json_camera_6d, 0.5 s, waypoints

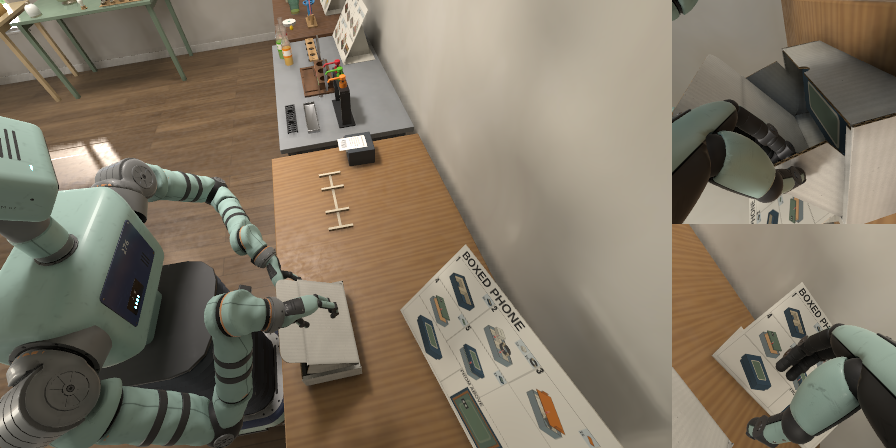R -38 203 682, 35 57 75, 88 -47 -5, 48, tips 13 9 105, 18 69 105, 3 70 105. L -93 172 880, 87 29 40, -9 -70 71, 0, tips 13 -32 103, 17 -43 104, 3 -45 105. Base. Camera 1692, -9 -60 -79
{"right": {"position": [-0.038, 0.203, 0.682], "rotation": [-0.319, -0.676, 0.664, 0.881, -0.469, -0.055], "gripper": 0.048, "thumb": [0.013, 0.009, 0.105], "index": [0.018, 0.069, 0.105], "middle": [0.003, 0.070, 0.105]}, "left": {"position": [-0.093, 0.172, 0.880], "rotation": [-0.490, 0.653, 0.578, -0.092, -0.698, 0.710], "gripper": 0.000, "thumb": [0.013, -0.032, 0.103], "index": [0.017, -0.043, 0.104], "middle": [0.003, -0.045, 0.105]}, "base": [0.000, 0.000, 0.000]}

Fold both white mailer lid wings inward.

{"right": {"position": [-0.057, 0.149, 0.735], "rotation": [-0.189, -0.770, 0.609, 0.946, -0.308, -0.096], "gripper": 0.048, "thumb": [0.012, 0.009, 0.105], "index": [0.017, 0.069, 0.105], "middle": [0.003, 0.070, 0.105]}, "left": {"position": [-0.092, 0.172, 0.881], "rotation": [-0.491, 0.652, 0.578, -0.091, -0.698, 0.710], "gripper": 0.000, "thumb": [0.017, -0.042, 0.100], "index": [0.017, -0.036, 0.101], "middle": [0.004, -0.042, 0.103]}, "base": [0.000, 0.000, 0.000]}
